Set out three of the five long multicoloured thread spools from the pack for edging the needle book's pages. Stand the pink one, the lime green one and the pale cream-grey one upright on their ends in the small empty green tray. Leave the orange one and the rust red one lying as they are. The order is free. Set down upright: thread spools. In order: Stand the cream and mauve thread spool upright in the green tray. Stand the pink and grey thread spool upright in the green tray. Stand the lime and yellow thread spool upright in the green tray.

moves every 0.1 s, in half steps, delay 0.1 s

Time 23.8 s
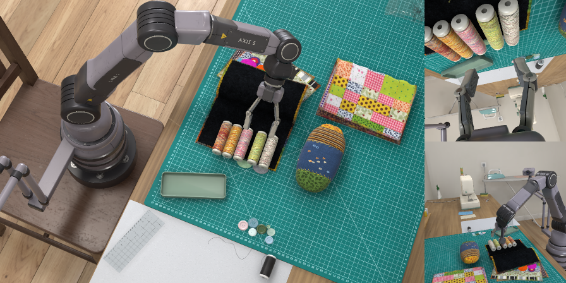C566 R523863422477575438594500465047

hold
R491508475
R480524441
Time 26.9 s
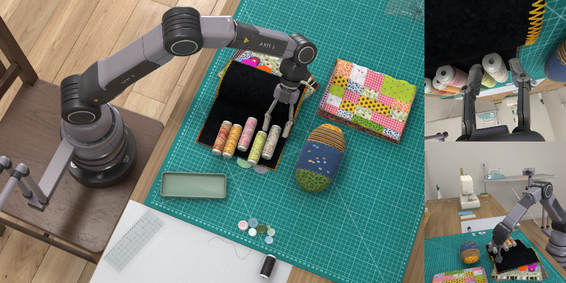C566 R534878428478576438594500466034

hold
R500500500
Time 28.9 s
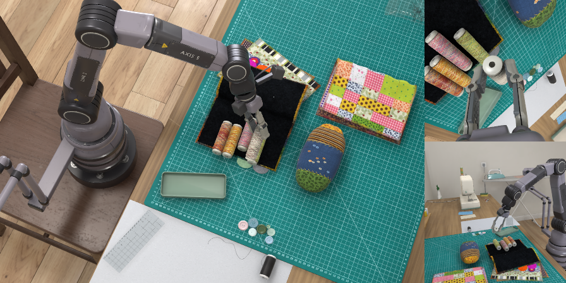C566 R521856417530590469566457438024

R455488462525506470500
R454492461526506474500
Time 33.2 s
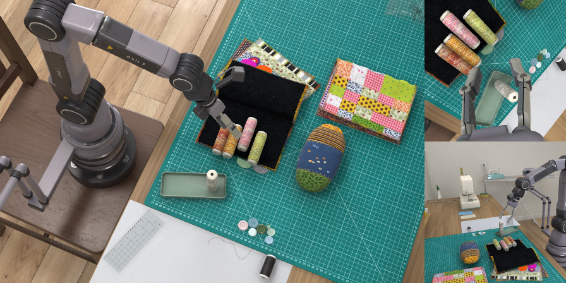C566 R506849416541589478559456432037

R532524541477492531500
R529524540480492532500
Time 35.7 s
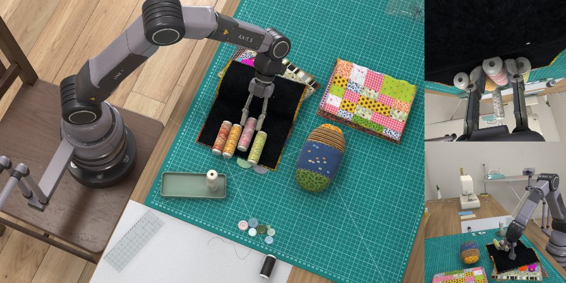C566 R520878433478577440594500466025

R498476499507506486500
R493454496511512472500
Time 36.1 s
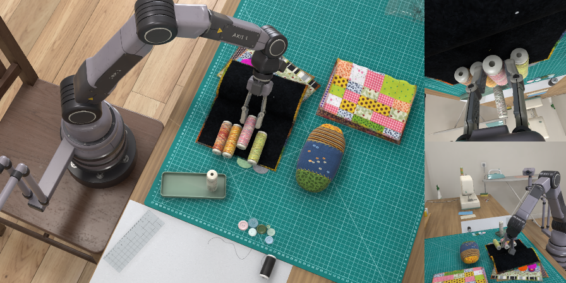C566 R519874433484581444592492462024

R479456485515514465500
R474460482513512465500
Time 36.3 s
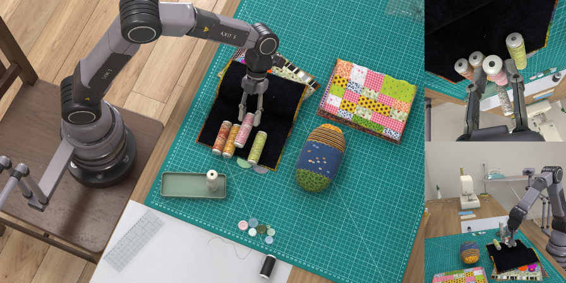C566 R517868432492586449589483457024

R470464479513510463500
R467468478515510463500
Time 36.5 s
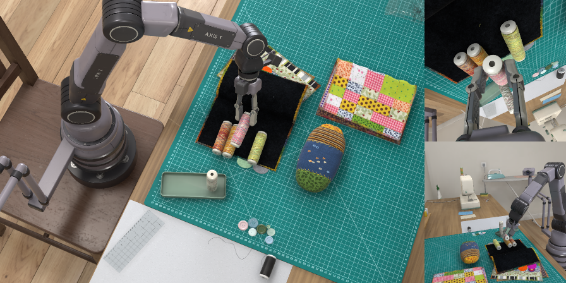C566 R515864430501589454584474452024

R464472474515510465500
R459474472516510467500
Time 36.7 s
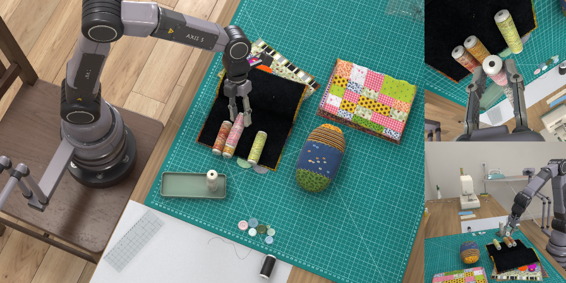C566 R511861427511590459578466447024

R456476468518510466500
R453478465518508466500
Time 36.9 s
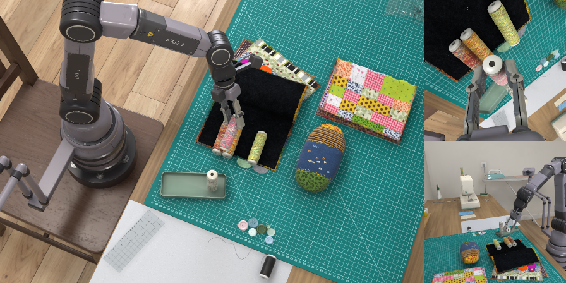C566 R507858424521591464571460442024

R450482462520508466500
R448486460523508469500
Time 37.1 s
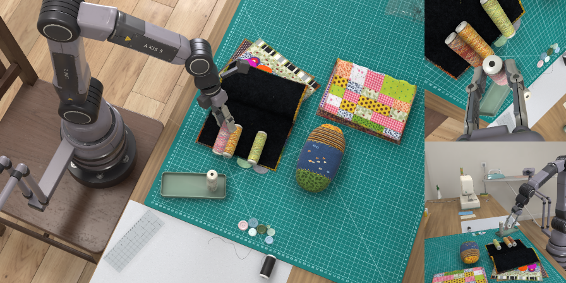C566 R502856421531590469564456437024

R445490459523510471500
R447492456526510472500
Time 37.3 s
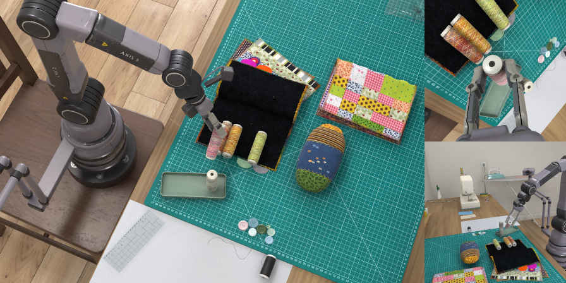C566 R497854416541588476557455431024

R447496456526510474500
R451500455529510476500
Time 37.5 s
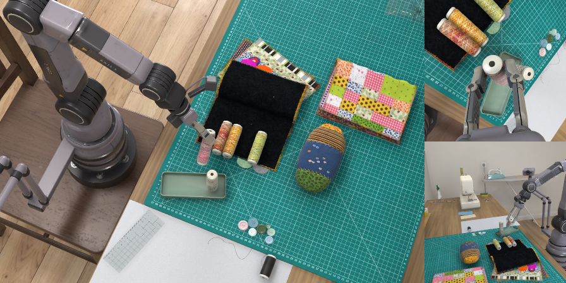C566 R491853412549585482549456425024

R455504456531510477500
R461506456532510479500
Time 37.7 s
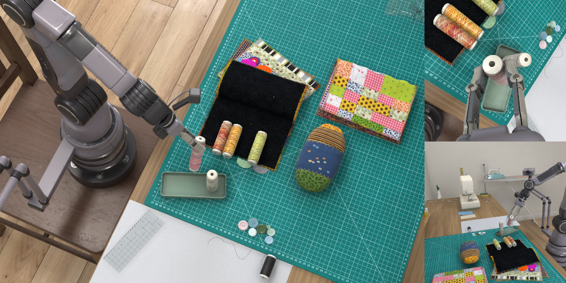C566 R485853407556582489543460419024

R470510458533512483500
R480514464533514485500
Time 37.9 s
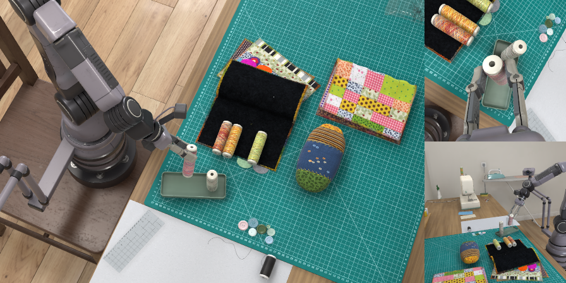C566 R481854402562579496537468413024

R492518469534516487500
R501522473534516487500
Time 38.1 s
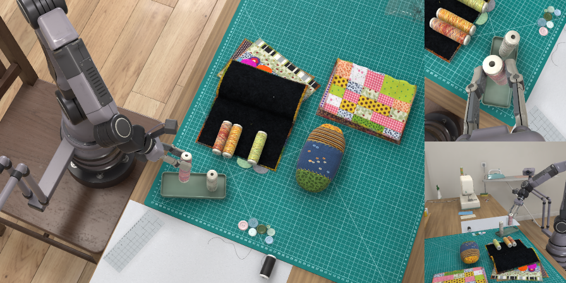C566 R479856398566575503530477408024

R515524479531518485500
R525522487529518486500
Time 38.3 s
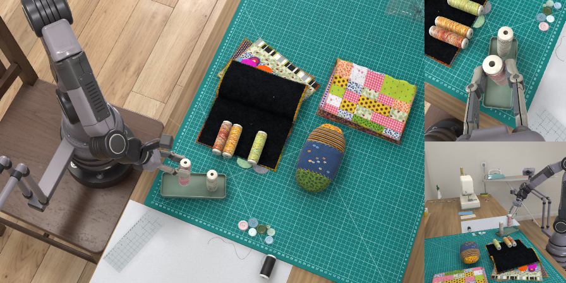C566 R479858395570571508524487404024

R519514493518512491500
R508506498507504496500
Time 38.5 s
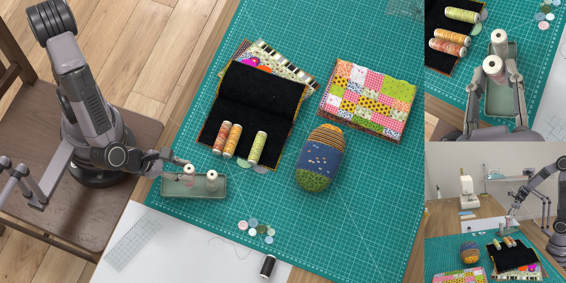C566 R481860394574567510517497401024

hold
hold
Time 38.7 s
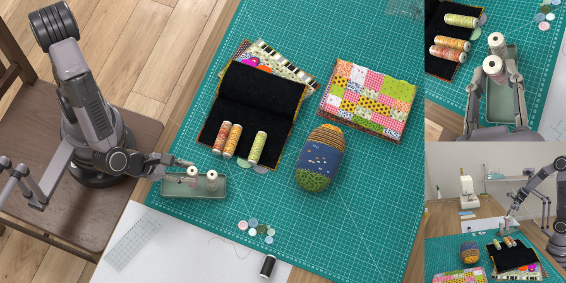C566 R482861394575565511515500401024

R498514501
R498526501
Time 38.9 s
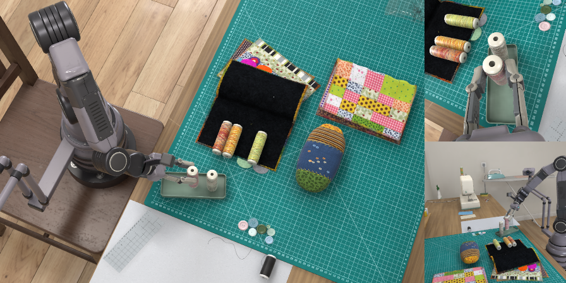C566 R482861394575565511515500401024

R498526501502500499500
R500518500
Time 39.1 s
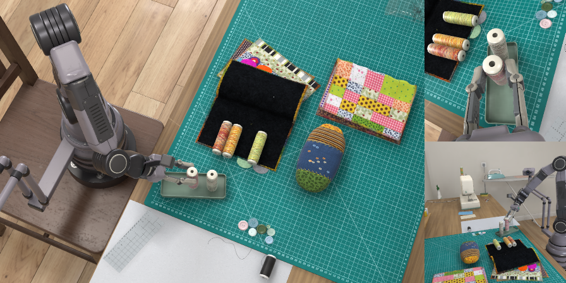C566 R482864394575565511515500401024

hold
hold
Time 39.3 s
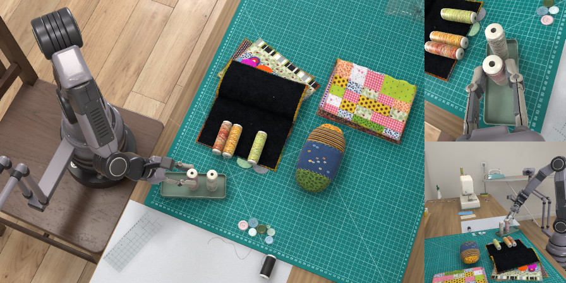C566 R482866394575565512515501401024

R500502500501500502513
hold
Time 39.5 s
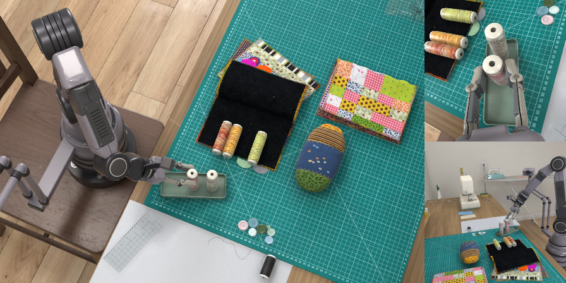C566 R482866394576564512515501401024

hold
hold
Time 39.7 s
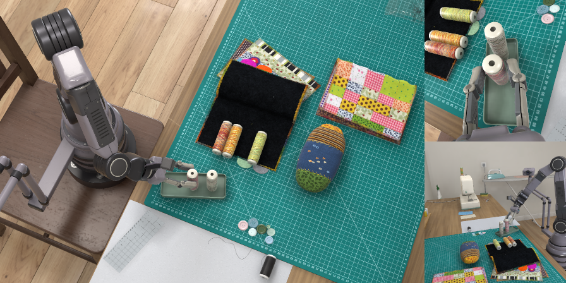C566 R482866394575565512515501401032

hold
hold
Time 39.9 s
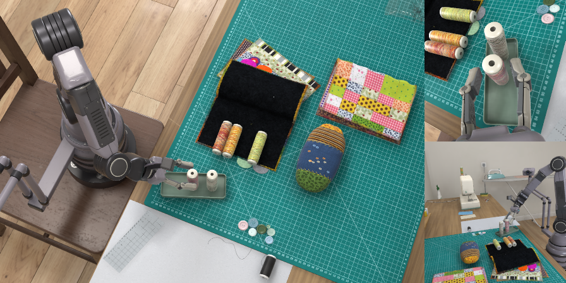C566 R482866394575565512515501401037

R499476502487492506500
R498452507475484513500
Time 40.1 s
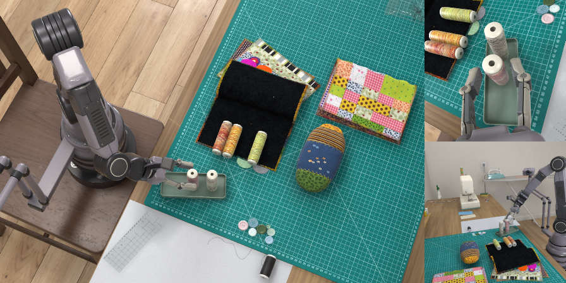C566 R482866394575565512515500401037

R505446511467482515500
R514454515466484513500
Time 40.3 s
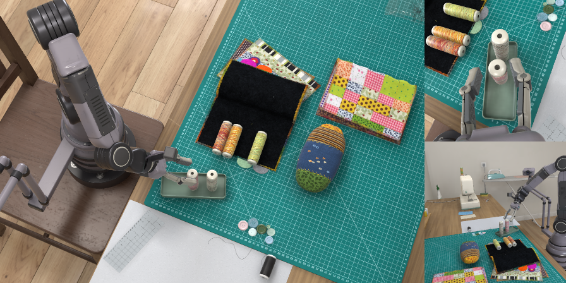C566 R482860395570571509522490403037

R525464522466484513500
R532472527465484516500
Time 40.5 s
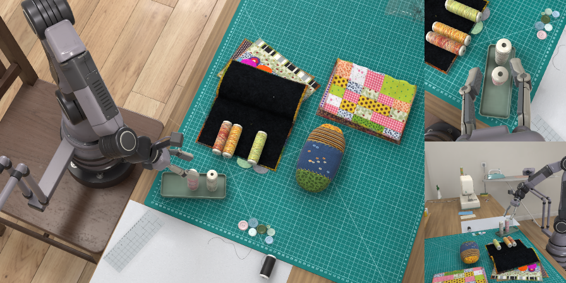C566 R484855396566575504529479406037

R537482531465486516500
R544490534467488517500
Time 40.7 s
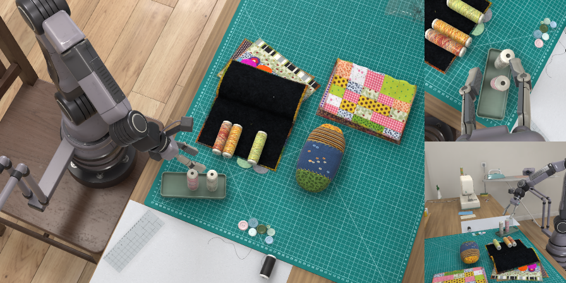C566 R488852400561579496537467413037

R549496537468490521500
R552500538469490523500
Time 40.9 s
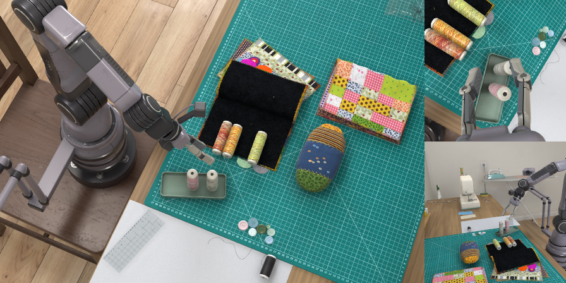C566 R492852403557582491542462418037

R554506539471490524500
R554512537474490528500
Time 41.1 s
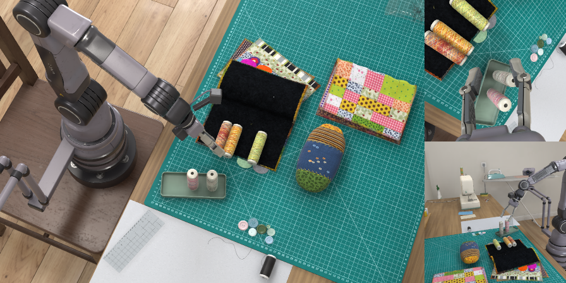C566 R498852407551585483548456424037

R551516536475492530500
R551518534475492531500
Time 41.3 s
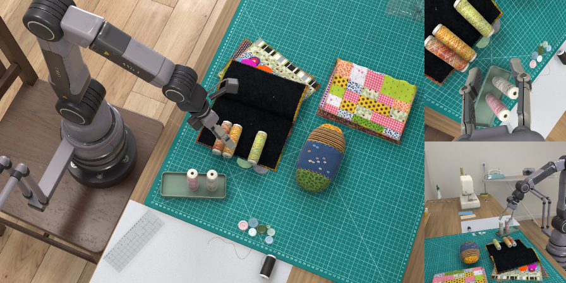C566 R504853411542588477556455430037

R548520533477492531500
R545522529480492532500
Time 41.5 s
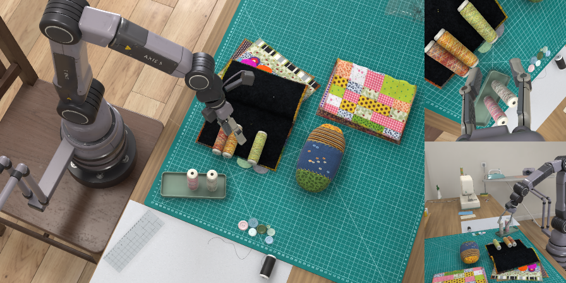C566 R510856416531590468564456438037

R541522528482492534500
R538524527483492536500
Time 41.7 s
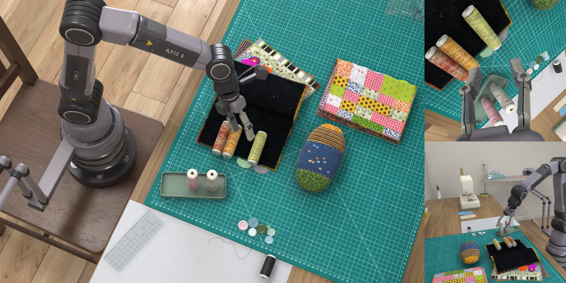C566 R514858418523590464570459441037

R535524524485490537500
R533526522485490537500
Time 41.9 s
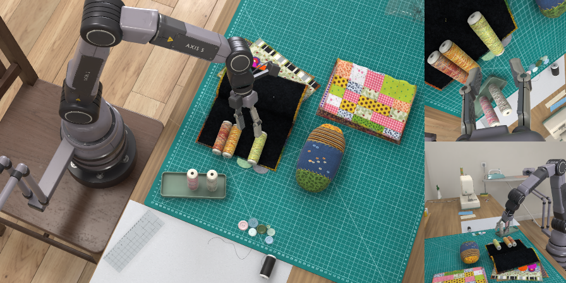C566 R518860421513590458576464446037

R530526519487488537500
R525526516487488535500
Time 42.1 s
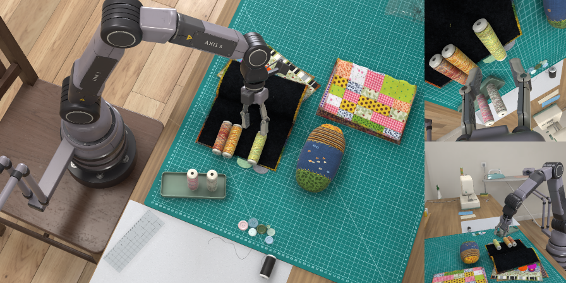C566 R521863424502589454583472451037

R520526513487488535500
R518526512487488537500
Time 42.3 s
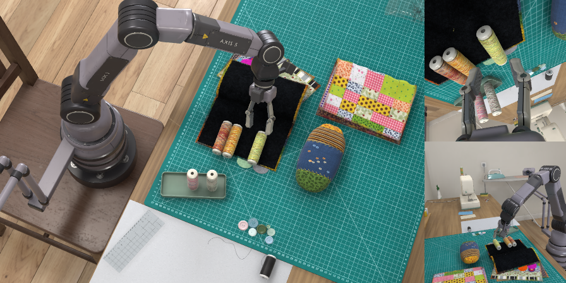C566 R524866425491585448589483457037

R513526509487486535500
R508524506485486531500
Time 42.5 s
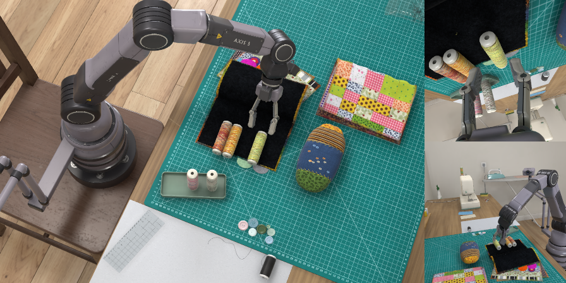C566 R525868426484582445591491460037

R503516503491490521500
hold
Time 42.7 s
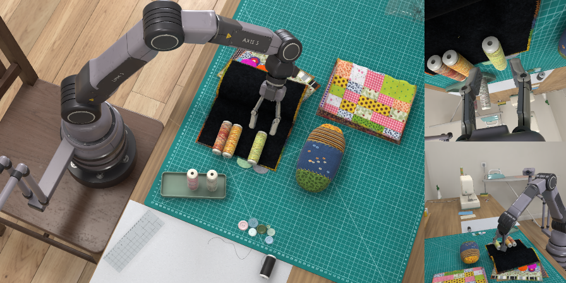C566 R526871427479577440594499465037

hold
hold
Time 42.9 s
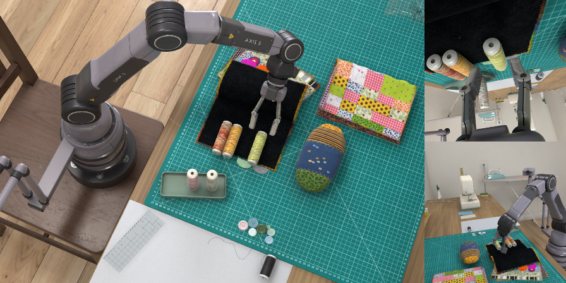C566 R526871427478576439594501466037

R498514494
R497528488
R496534486
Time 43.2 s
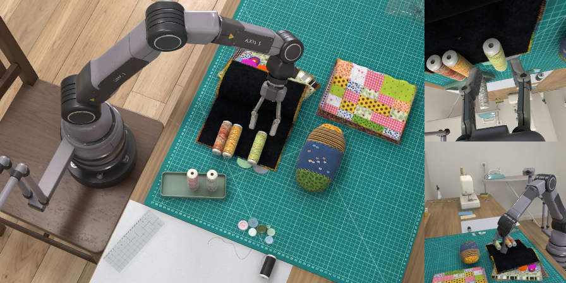C566 R526872427478577440594500466037

R497532488500500500478
R498522494
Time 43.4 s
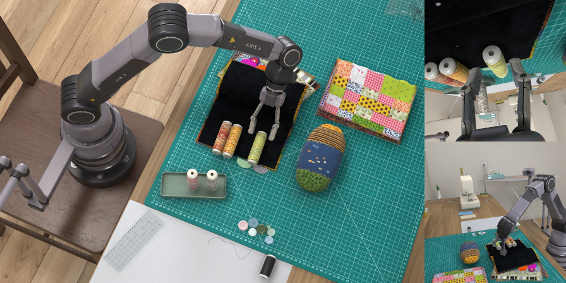C566 R525875425478576439594500466037

R499510498
hold
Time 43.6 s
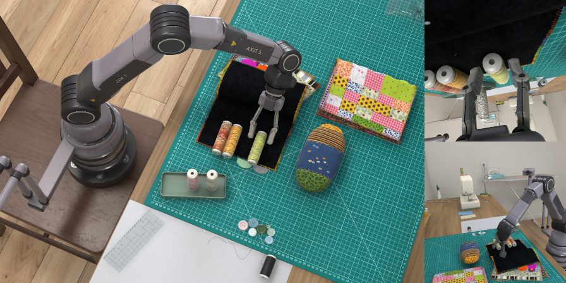C566 R525878424478576439594501466031

hold
hold
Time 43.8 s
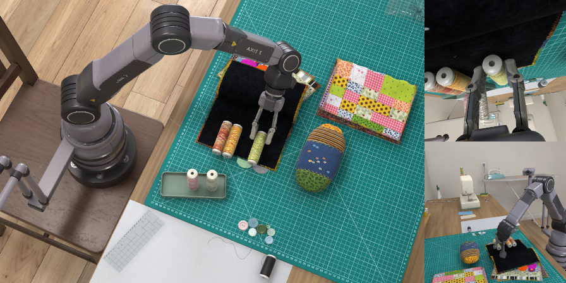C566 R525878424478576439594501466025

hold
R498464499505506486500
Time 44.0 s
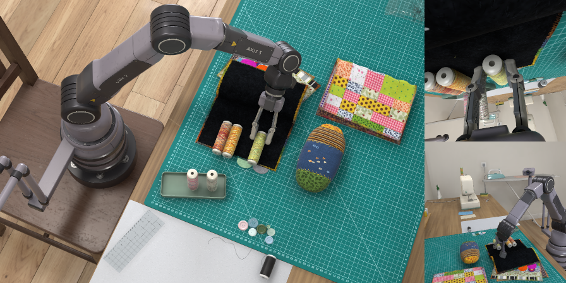C566 R525878424478576439594501466024

R493428498509512473500
R486414495512514466500
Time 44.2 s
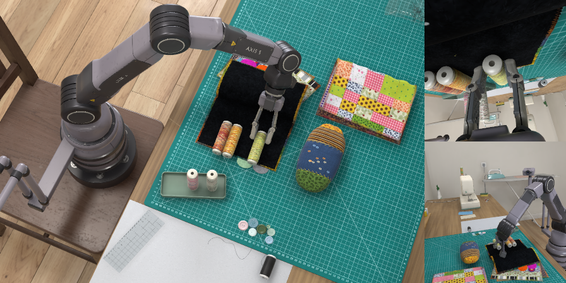C566 R525876424480578441594498465024

R483424492512514468500
R478430489512514466500
